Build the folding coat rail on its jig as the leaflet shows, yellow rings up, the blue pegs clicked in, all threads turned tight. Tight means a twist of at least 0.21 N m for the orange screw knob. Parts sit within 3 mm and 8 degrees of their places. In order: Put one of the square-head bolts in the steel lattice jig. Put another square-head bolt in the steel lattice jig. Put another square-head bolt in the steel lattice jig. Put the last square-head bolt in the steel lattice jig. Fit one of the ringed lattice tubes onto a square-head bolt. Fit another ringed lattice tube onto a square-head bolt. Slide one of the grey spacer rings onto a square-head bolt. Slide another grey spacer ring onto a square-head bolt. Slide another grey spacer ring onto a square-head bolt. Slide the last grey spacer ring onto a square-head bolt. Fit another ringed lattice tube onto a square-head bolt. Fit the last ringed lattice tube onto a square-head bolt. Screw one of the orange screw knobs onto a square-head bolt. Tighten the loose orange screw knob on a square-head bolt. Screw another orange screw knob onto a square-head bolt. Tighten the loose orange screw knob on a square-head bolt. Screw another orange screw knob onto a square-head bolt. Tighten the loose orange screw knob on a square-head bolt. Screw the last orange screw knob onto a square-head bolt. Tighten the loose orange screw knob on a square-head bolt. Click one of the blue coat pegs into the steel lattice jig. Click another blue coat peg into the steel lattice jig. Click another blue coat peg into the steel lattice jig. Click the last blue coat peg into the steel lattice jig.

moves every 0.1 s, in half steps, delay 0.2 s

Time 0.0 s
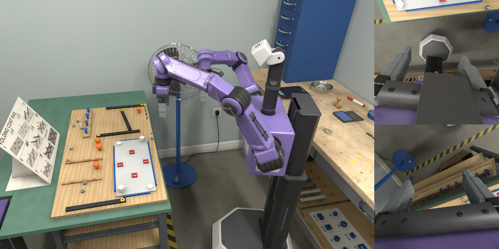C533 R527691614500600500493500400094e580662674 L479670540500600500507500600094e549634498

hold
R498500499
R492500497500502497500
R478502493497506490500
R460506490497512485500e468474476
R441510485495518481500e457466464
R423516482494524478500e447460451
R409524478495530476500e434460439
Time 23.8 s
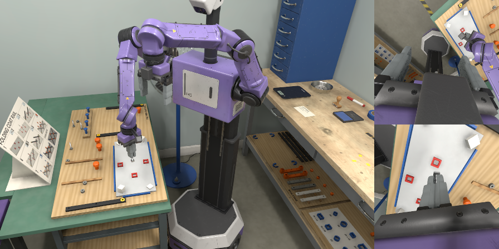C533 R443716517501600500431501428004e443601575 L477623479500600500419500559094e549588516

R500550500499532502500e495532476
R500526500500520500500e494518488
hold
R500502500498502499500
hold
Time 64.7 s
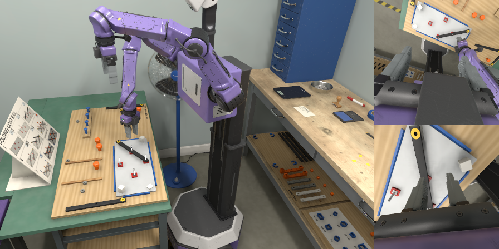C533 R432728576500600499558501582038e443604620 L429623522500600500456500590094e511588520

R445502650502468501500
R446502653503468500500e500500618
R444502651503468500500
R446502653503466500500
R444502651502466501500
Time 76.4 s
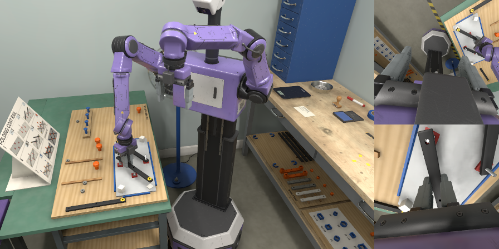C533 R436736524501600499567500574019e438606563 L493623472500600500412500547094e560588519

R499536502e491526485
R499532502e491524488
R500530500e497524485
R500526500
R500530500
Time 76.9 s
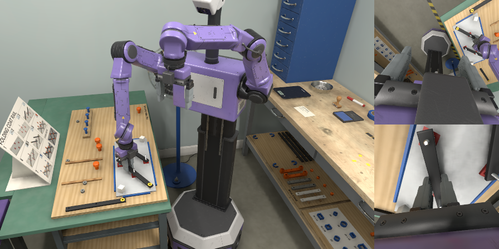C533 R436742524500600500567500574019e437611560 L493623472500600500412500547094e560588519

R497532500
R497526500
hold
hold
hold
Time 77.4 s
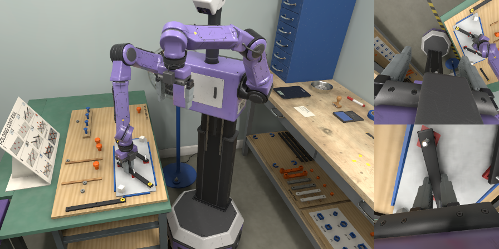C533 R436745524501600499567500574019e436613559 L493623472500600500412500547094e560588519

hold
R499508502
R499502502502500501519
hold
hold
R500498500
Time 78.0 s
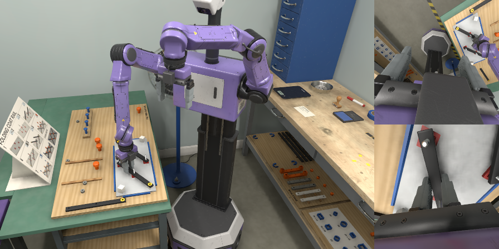C533 R436745524500600499567500574036e437613558 L493623472500600500412500547094e560588519

R500494500
R500484500
R500468500
R500444500
R493426502500500500494
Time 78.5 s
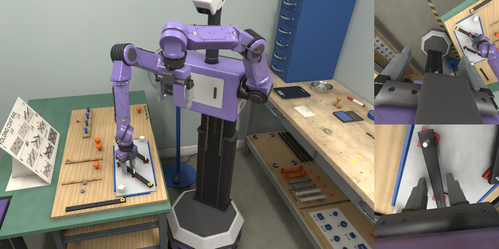C533 R436744524500600500567500574038e437613559 L493623472500600500412500547094e560588519

R464424510500504500500
R426436521500510500500
R390462532501516498500
R369484536501518498500
R360500538500522500500e445522551
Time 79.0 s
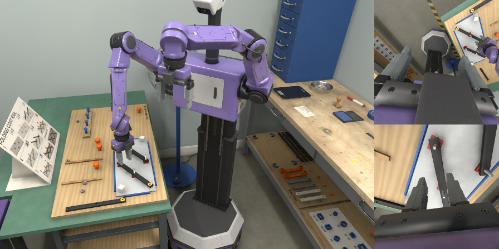C533 R430730526500600499569501573036e434603570 L494623472500600500412500547094e560588519

R357502539500522500500
R360500538500524500500
R360500538502526501500
R360502538500526503500
R360506538500526503500
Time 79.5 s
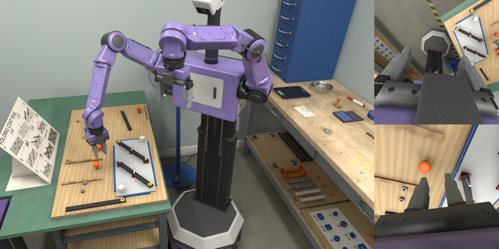C533 R399728533501600499580500561032e421608583 L493623472500600500412500547094e560588519

R361514537499524502500
R365524535500524500500e466570504
R386540531500522500500
R411552525500522503500
R445556513500518503500
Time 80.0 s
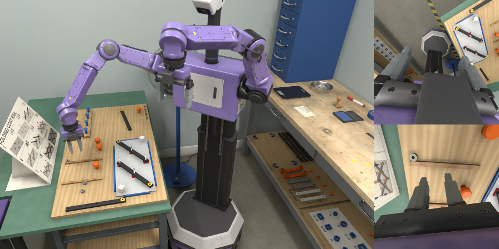C533 R368730542501600499590499544032e411621589 L493623472500600500412500547094e560588519

R471550505500516503500
R490532500
R500516497499504502500
hold
hold
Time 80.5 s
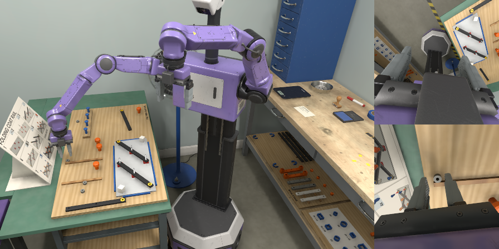C533 R355741545501600500595499531032e408635585 L493623472500600500412500547094e560588519

hold
R500514500
R502528501
R502538501e494532501
R503532500e494528505
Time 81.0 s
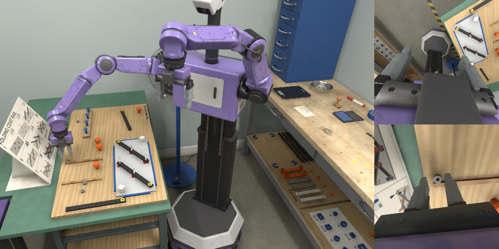C533 R355742545500600500595500531032e408635585 L493623472500600500412500547094e560588519

R500520500
R502508501500500500468
hold
hold
hold
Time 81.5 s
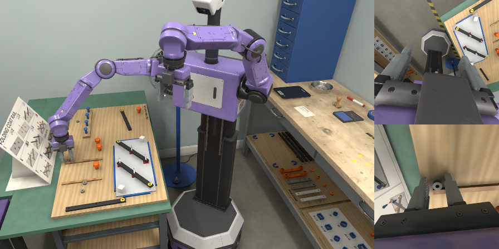C533 R355748545500600500595500531030e407640586 L493623472500600500412500547094e560588519

R500498500
R500486500
R503468500
R511442499500494500500
R528424499500488500500
R564418499500480500500
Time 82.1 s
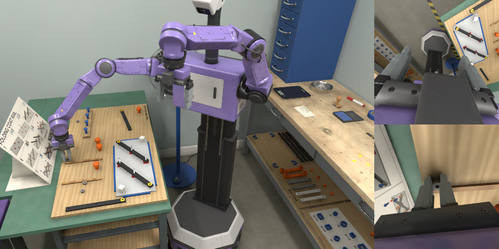C533 R355746545500600500595500531016e407639586 L493624472500600500412500547094e560588519

R602424498500476500500
R634442497501472498500e537394524
R651460497501470498500
R659478496501468498500
R662490496501468498500
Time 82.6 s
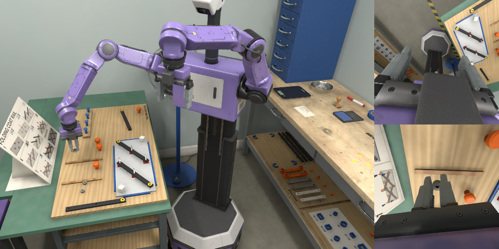C533 R371730545499600499590501544016e411618594 L493623472500600500412500547094e560588519

R662498496501466498500
R662500496501466498500
R662500496501466498500
R662500496501466498500e567456443
R662500496500466500500e576460434
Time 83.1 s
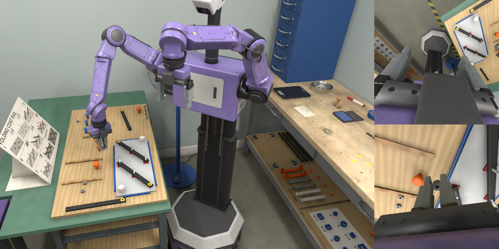C533 R406727544499600499576501565016e422603591 L493624472500600500412500547094e560588519

R658500495500468500500e581468434
R639504496500470497500e575478439
R615508498500472497500e564488446
R581518499500476497500
R551524499501480498500
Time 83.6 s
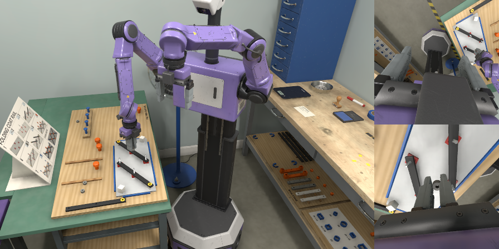C533 R441727543499600499557501582016e439594577 L493624472500600500412500547094e560588519

R524520498501488498500
R510510500
hold
hold
hold
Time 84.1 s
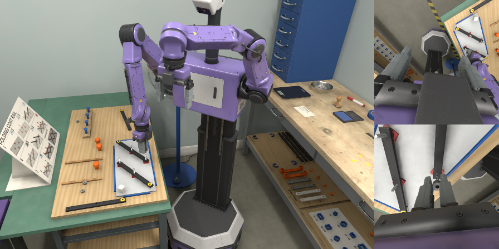C533 R452730543500600500546500589016e446595569 L493624472500600500412500547094e560588519

R501512498
R500522497
R501526498
R501522498
R502526501
